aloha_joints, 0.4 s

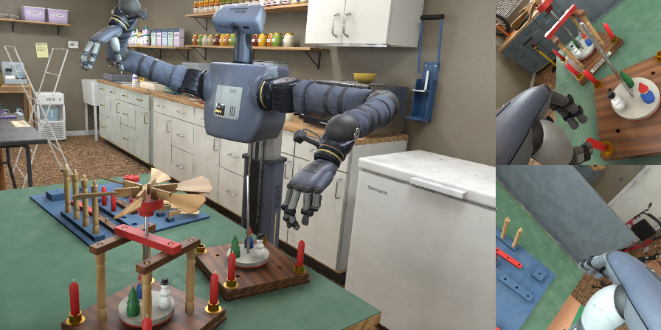R joints 114 55 -69 114 88 -103 57, 461 -228 412, 0 0 -100, 100 0 0, 96, tips 15 -12 123, 21 106 124, 4 106 125, -13 107 122, -28 104 102. L joints 77 91 -82 86 97 -43 -12, 505 590 135, 7 2 -100, -100 5 -7, 26, tips 15 -26 124, 24 -67 126, 6 -67 125, -10 -39 65, -22 -38 59. Torso joints 694. Base. Camera 1237 1057 466, -74 -63 -24, -66 75 5
[1.336, 1.592, -1.439, 1.493, 1.697, -0.757, -0.215, 0.27, 0.015, -0.026, 0.124, 0.024, -0.067, 0.126, 0.006, -0.067, 0.125, -0.010, -0.039, 0.065, -0.022, -0.038, 0.059, 1.998, 0.967, -1.205, 1.988, 1.533, -1.791, 0.994, 1.00, 0.015, -0.012, 0.123, 0.021, 0.106, 0.124, 0.004, 0.106, 0.125, -0.013, 0.107, 0.122, -0.028, 0.104, 0.102, 0.694, 0.000, 0.000, 0.000]

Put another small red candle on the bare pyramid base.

[1.375, 1.588, -1.321, 1.815, 1.406, -0.937, 0.248, 0.30, 0.015, -0.026, 0.124, 0.024, -0.068, 0.125, 0.006, -0.069, 0.125, -0.010, -0.040, 0.065, -0.021, -0.039, 0.059, 1.998, 0.966, -1.205, 1.987, 1.532, -1.791, 0.995, 1.00, 0.015, -0.012, 0.123, 0.021, 0.106, 0.124, 0.004, 0.106, 0.125, -0.013, 0.107, 0.122, -0.028, 0.104, 0.102, 0.694, 0.000, 0.000, 0.000]
